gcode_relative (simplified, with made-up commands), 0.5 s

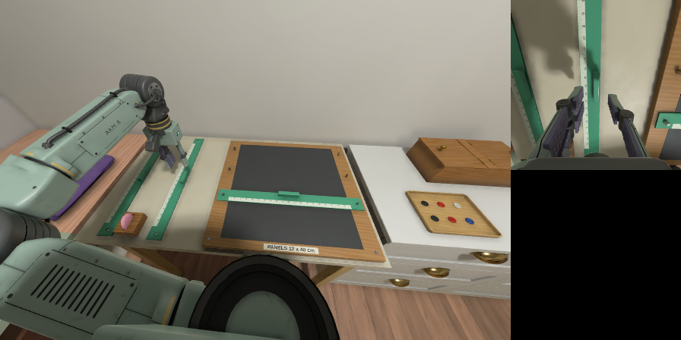R 631 314 89, 0 0 -100, 2 -100 0, 38. Base. Head 5 48. Camera 234 7 513, 67 6 -74, 9 -100 0

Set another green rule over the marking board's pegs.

G91 G1 X-0.6 Y-0.4 Z-31.5 A0.0 B0.3 C0.0 S27.5
